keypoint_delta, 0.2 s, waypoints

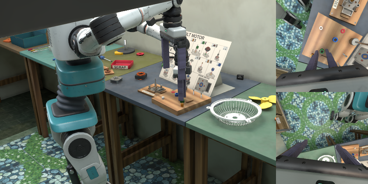R 101 452 1241, 0 100 0, -32 0 95, 128. L 168 716 1590, 0 100 1, 37 -1 93, 32. Base. Camera 771, -3 39 92, 100 6 0

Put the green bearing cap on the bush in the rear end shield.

R499500499 L501512500500500501500500501 B500500500
